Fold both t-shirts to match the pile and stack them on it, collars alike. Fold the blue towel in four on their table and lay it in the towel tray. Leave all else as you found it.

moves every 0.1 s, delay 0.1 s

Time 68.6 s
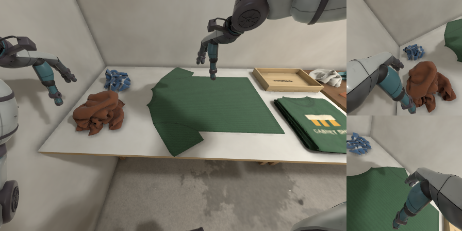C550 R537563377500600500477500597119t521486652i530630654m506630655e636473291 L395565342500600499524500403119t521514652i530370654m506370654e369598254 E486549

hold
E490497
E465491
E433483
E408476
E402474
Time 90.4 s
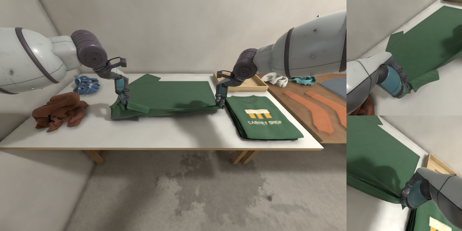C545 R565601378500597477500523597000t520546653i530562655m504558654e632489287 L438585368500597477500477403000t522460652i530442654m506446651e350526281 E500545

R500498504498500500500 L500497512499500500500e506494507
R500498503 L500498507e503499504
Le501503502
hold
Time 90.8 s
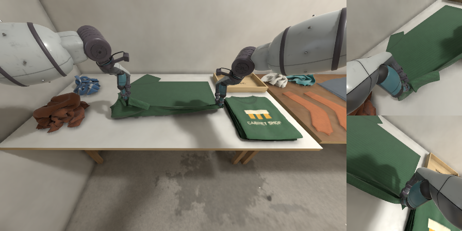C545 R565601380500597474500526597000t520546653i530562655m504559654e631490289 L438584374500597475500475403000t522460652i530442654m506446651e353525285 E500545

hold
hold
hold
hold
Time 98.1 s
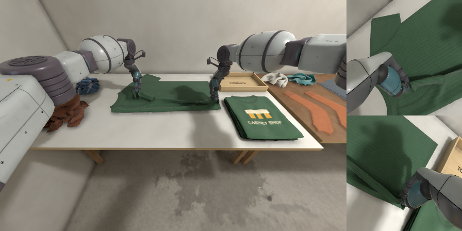C545 R564609398500577436500564577000t520547653i530562655m504559654e611519313 L438606418500577436500436423000t522460652i530442653m506446651e409537324 E500545

R500500500
hold
L500500500
hold
R500500500499500500500
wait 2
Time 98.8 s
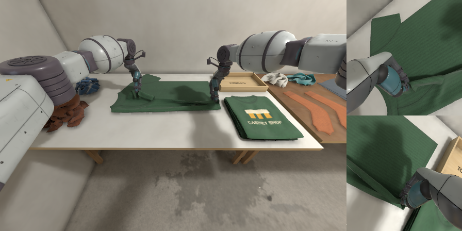C545 R564609398500576436500564576000t520547653i530562655m504559654e611519313 L438606418500577436500436423000t522460652i530442653m506446651e409537324 E500545

hold
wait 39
R500502498 L500502500
R500503496 L500504499
R500504494 L500506498
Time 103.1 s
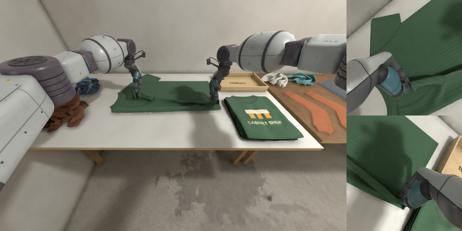C545 R564609397500576435500565576000t520547653i530562655m504559654e611519313 L438606418500577436500436423000t522460652i530442653m506446651e409537324 E500545

R500505493 L500506498
R500506492 L499507497
R500506493 L499507497
R500504494 L500506498
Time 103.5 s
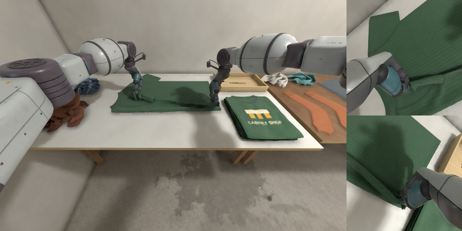C545 R564612394500576436500564576000t520547653i530562655m504559654e614519311 L438610417500577436500436423000t522460652i530442653m506446651e407539323 E500545

R500503495 L501504499
R501502497 L501502499
L500501499
hold
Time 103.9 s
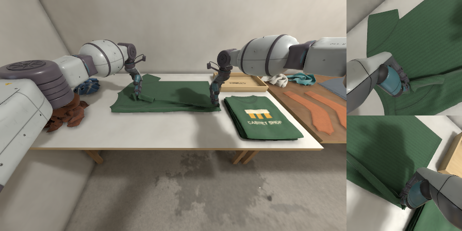C545 R565612393500576436500564576000t520547653i530562655m504559654e615519310 L438611416500577436500436423000t522460652i530442653m506446651e407539323 E500545

hold
Rt505536484i498475488m503491495
Rt504526489i499485493m502498497 Lt502476491i499511494m500497500
Rt502503497i500508501m501513501 Lt500494498i500490501m500481503
Rt501485500i499521500m501527503 Lt499509501i499475501m500476503
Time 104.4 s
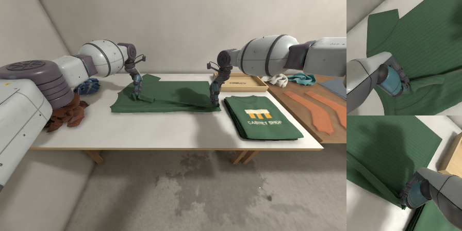C545 R565612393500576435500565576000t521547653i531563655m505560654e615519310 L438611416500577436500436423000t522460652i530441654m506445651e407539323 E500545

Rt500480501i499523500m501522501 Lt499515502i499476501m500472503
Rt500480501i499520498m501517499 Li499479500
Rt500492500i500508499 Lt500507501i500491500m500491501
Ri500501500m500506500 Li500497500
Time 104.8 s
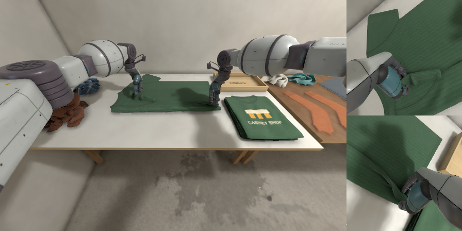C545 R565612393500576436500564576037t521529653i530587654m506584654e615519310 L438611416500577436500436423036t521471653i530414655m506414654e407539323 E500545

R500501500m500505501
Lt500499500i500501500
hold
R500500502 L500499502
R500499503m500504502 L500498504
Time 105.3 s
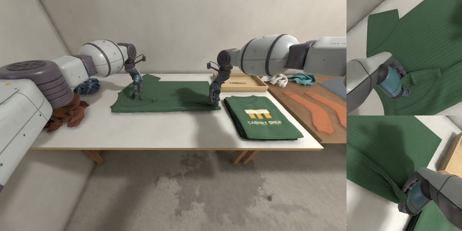C545 R565612393500577436500564577038t522529653i530587655m506587654e615519311 L438611416500577436500436423037t521471654i530413655m506413655e407539323 E500545

R500499505 L501498505
R500498505 L500498505
R500497505 L500498505
R500497505 L500497505
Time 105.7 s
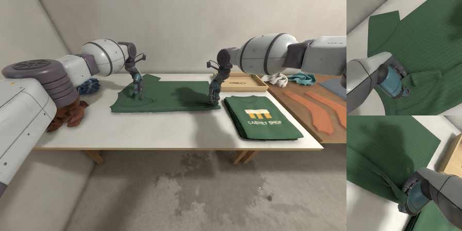C545 R564611395500576435500565576039t522529653i530587655m506589655e613519311 L438610418500577436500436423037t521471654i530413655m506413655e410539324 E500545

R500497505m500499500 L500497505
R500497505m500498499 L500497505
R500497506502500500500 L500497505502500500500
R500498509504500500500m500498499 L500496507503500500500
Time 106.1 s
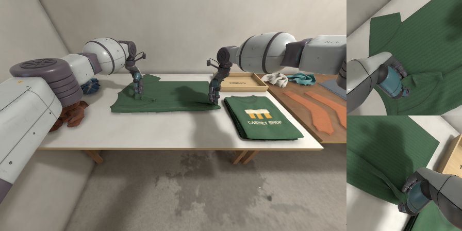C545 R564610397500577436500564577039t522529653i530587655m506588655e612519312 L438609420500577436500436423037t521471654i530413655m506413655e413539325 E500545

R500496515507500500500 L500492510506500500500
R500493521509500500500 L501489514509500500500
R500491523512500500500 L500486515512500501500e481487494
R499489521513500500500 L499485513514500500500
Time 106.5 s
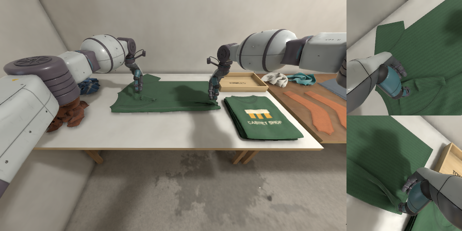C545 R565608404500583444500556583038t522529653i530587655m506587654e612518312 L439605425500583444500444417037t521471654i530413655m506413655e412537324 E500545

R499488516514500500500 L499484510514500500500
R499485514514500500500 L499483507514499499500
R498484512514500500500 L500484505514500499500
R498484511514500500500 L500484504514500500500
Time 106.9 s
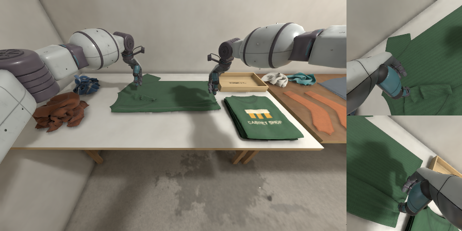C545 R564602412501593463500537593038t522529653i530587655m506587654e615513309 L438598430500593463500463407037t521471654i530413655m506413655e398532319 E500545

R496482509514500500500 L500483504513500500500
R497481508514501501500 L500483503513500499500
R496478507514500501500 L500483502514500499500e475492487
R495477505513500500500e513490488 L500483501514500499500e476491487
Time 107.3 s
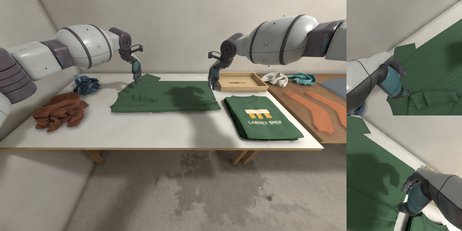C545 R563596416500598479500521598038t522529653i530587655m506587654e619508306 L438592432500598479500479402037t521471654i530413655m506413655e390529315 E500545

R494476503513500500500 L500483500513500499500e479492488
R494479501512500500500 L500485499511500499500
R496484500509500500500 L500489499508500500500
R497490499505500500500 L500493500505500500500
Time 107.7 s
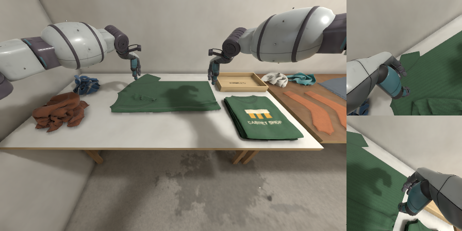C545 R560586418500600497500503600038t522529653i530587655m506587654e624504301 L438586433500600497500497400037t521471654i530413655m506413655e381526310 E500545

R499496500
R500499501 L500500501501500500500
hold
hold
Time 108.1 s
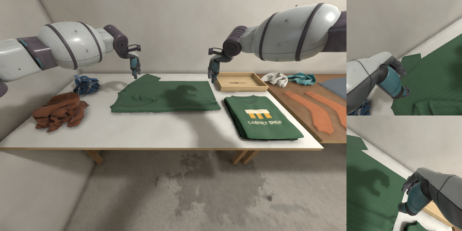C545 R560585418500600500500500600038t522529653i530587655m506587654e625503300 L438584433500600501500501400037t521471654i530413655m506413655e379526309 E500545

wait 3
R501500500 L500500500
R502499500501500501500
R503498500
R505497499
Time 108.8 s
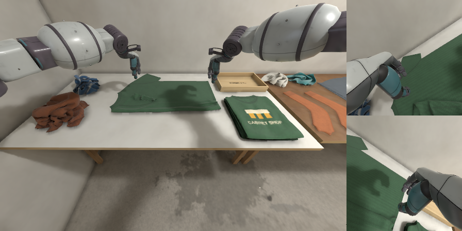C545 R560584418500600500500500600038t522529653i530587655m506587654e625503299 L438584433500600500500500400037t521471654i530413655m506413655e379526308 E500545

R507496499501501500500e503495496
R509496499501502501500e503492495
R510495499501502501500
R511494498501501501500
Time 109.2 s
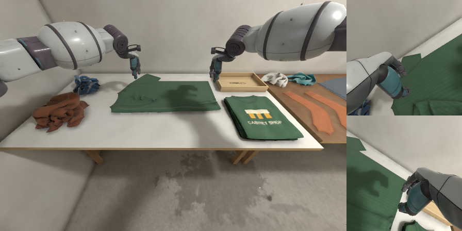C545 R563583418499600502502498600038t522529653i530587655m506587654e627501297 L438584433500600500500500400037t521471654i530413655m506413655e379526309 E500545

R512494498502501501500e507493491
R514494498502502501500e507491490
R516492497502502502500e508491489
R517491496502502502500e510492487
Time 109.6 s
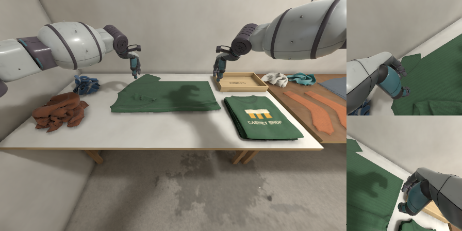C545 R569580417497600504504496600038t522529653i530587655m506587654e630498293 L438584433500600500500500400037t521471654i530413655m506413655e379526309 E500545

R518492495502502502500e510492487
R519491495503503502500e511491485
R521491495503503503500e511490484
R522491494503503503500e512492483
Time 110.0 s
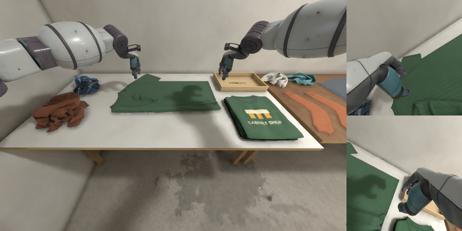C545 R576577416494599509508492599038t522529653i530587655m506587654e635494287 L438584433500600500500500400037t521471654i530413655m506413655e379526309 E500545

R523490493502503504500e513493482
R523491491502503504500e513492481
R523490490503503504500e513491479
R524491489503503504500e514493478
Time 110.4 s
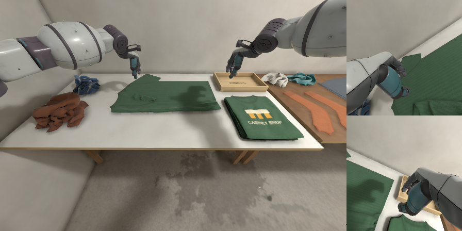C545 R585573413489599513512489599038t522529653i530587655m506587654e640491279 L438584433500600500500500400037t521471654i530413655m506413655e379526309 E500545

R524492488503503505500e515494476
R524492487503503506500e514493476
R524493486503504507500e514494475
R523493485503504507500e515497474
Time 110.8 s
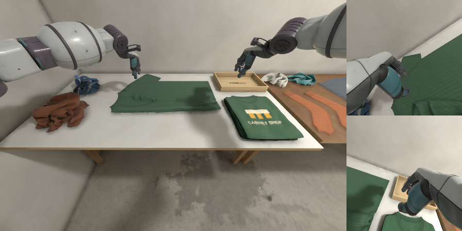C545 R595569408483597518518485597038t522529653i530587655m506587654e646488269 L438584433500600500500500400037t521471654i530413655m506413655e379526309 E500545

R522494484503504508500e515499474
R521495483503503508500e515500473
R520496482503503509500e515500471
R519497480503503510500e515502471
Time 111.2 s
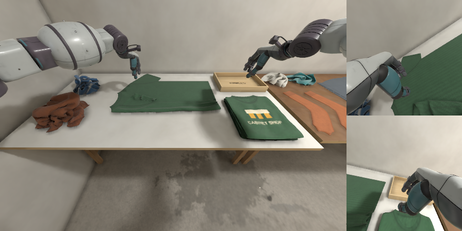C545 R602567402474594523524483596038t522529653i530587655m506587654e651488261 L438584433500600500500500400037t521471654i530413655m506413655e379526309 E500545

R517498479503503511500e515504470
R515499479503503511500e514506471
R512500479503503512500e514509471
R509500479503503513500e514510471
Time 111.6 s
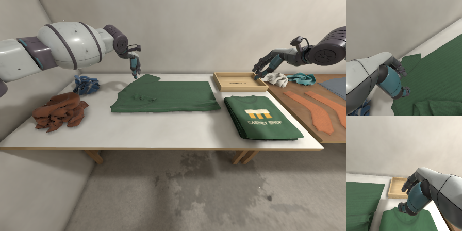C545 R609565393460587530532482593038t522529653i530587655m506587654e659491246 L438584433500600500500500400037t521471654i530413655m506413655e379526309 E500545

R506502478503502513500e513512473
R503502478504502514500e512514474
R500503478504501515500e512517474
R496503478504501516500e511518475
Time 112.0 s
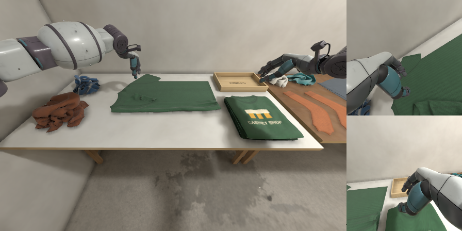C545 R611565385447577535537484591038t522529653i530587655m506587654e663496237 L438584433500600500500500400037t521471654i530413655m506413655e379526309 E500545

R493504479503500517500e510519477
R490505479503500517500e510523477
R490507480504499517500e510529478
R490512482505499516500e509534482
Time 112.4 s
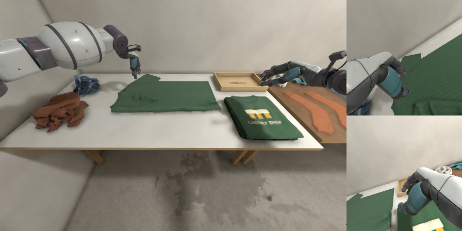C545 R607566375430559540542489590038t522529653i530587655m506587654e669509224 L438584433500600500500500400037t521471654i530413655m506413655e379526309 E500545

R494518487506499514500
R497523491506499510500
R501526496505500507500
R503526500505501505500
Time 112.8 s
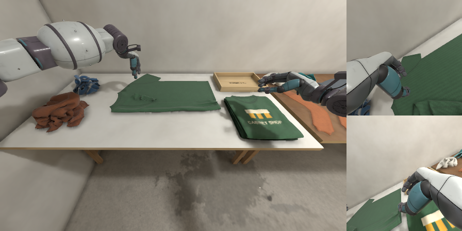C545 R605572370421542544543489590038t522529653i530587655m506587654e672528219 L438584433500600500500500400037t521471654i530413655m506413655e379526309 E500545

R506524505505502503500e500550494
R509518510505503500500e498547500
R510510516504503499500e496540504
R509509518503502498500e494535507
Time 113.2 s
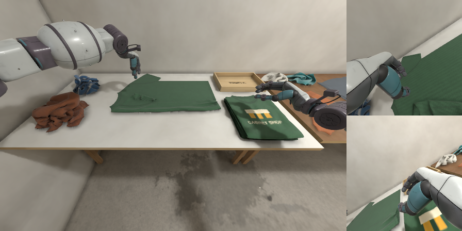C545 R608581373421537549546484587038t522529653i530587655m506587654e671546218 L438584433500600501500501400037t521471654i530413655m506413655e379526309 E500545

R507507520503502497500e494533510
R504506521502501497500e493532512
R501506521502500497500e492529515
R495505522502499497500e491529518
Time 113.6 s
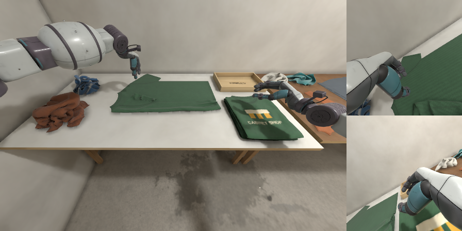C545 R610584382423538551547479586038t522529653i530587655m506587654e668560223 L438584433500600500500500400037t521471654i530413655m506413655e379526309 E500545

R492504523502499497500e490526521
R488503524502498497500e490523523
R484501524503497497500e489520525
R480500525503496497500e487520528
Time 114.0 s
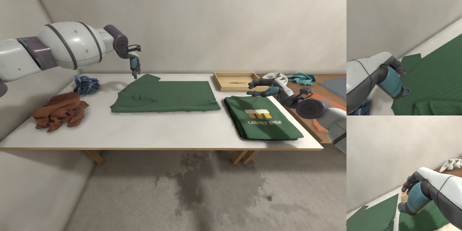C545 R606585390423540550544475586038t522529653i530587655m506587654e665567230 L438584433500600501500501400037t521471654i530413655m506413655e379526309 E500545

R476497526503496496500e486517530
R473495525503495496500e486514531
R470493525503495496500e486510532
R467491525504494496500e485508534
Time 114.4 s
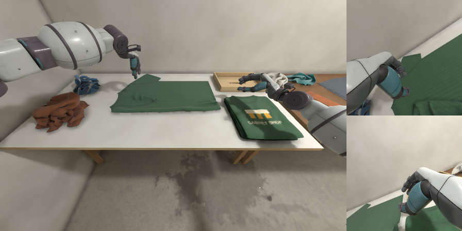C545 R595584401422542546535469588038t522529653i530587655m506587654e658576246 L438584433500600500500500400037t521471654i530413655m506413655e379526309 E500545

R464488525504493495500e483506536
R463486524504493495500e483503535
R461483522505493495500e483500535
R460484520505492494500e483497535
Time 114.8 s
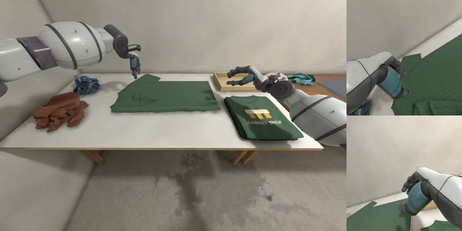C545 R579579412421545541524462589038t522529653i530587655m506587654e650578260 L438584433500600500500500400037t521471654i530413655m506413655e379526309 E500545

R460485518504491492500e483494534
R461489515504491490500e484490532
R464495510503490488500e487487528
R469502505502489486500e490484525
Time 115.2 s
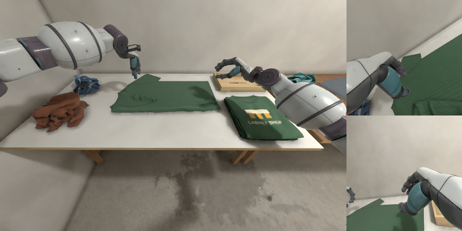C545 R563575418422552533507455589038t522529653i530587655m506587654e644575274 L438585433500600500500500400037t521471654i530413655m506413655e379526309 E500545

R475508501501488484500e492481522
R479511498501487483500e493479521
R483512496501487483500e495477518
R486512495501487483500e495478517
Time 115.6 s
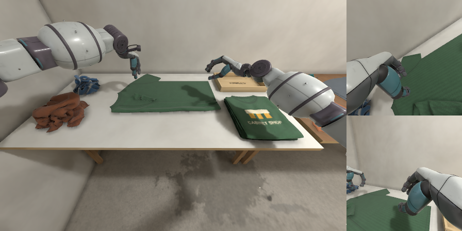C545 R553579418431569521481454587038t522529653i530587655m506587654e641567282 L438584433500600500500500400037t521471654i530413655m506413655e379526309 E500545

R489509495501487484500e494478516
R492507494501486485500e494478515
R495505494501486485500e494477514
R497505493501487486500e495477513
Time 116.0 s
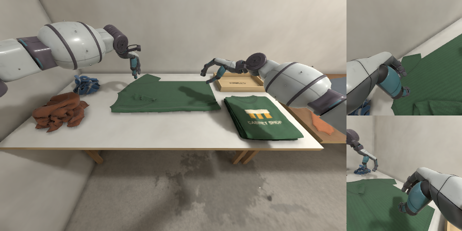C545 R549583415445583510455460580038t522529653i530587655m506587654e639558288 L438584433500600500500500400037t521471654i530413655m506413655e379526309 E500545

R498503494502487487500e495477512
R501502494502487487500e495478511
R503499494502487488500e495478510
R505499494501488489500e495478509
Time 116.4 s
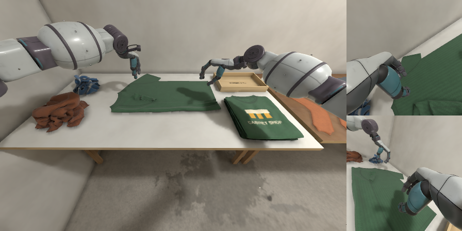C545 R550585412460591504434468568038t522529653i530587655m506587654e637549293 L438584433500600500500500400037t521471654i530413655m506413655e379526309 E500545

R506498493501488490500e495478509
R506497494501488490500e495479507
R507496494502489490500e495481508
R508495495501489491500e495481506
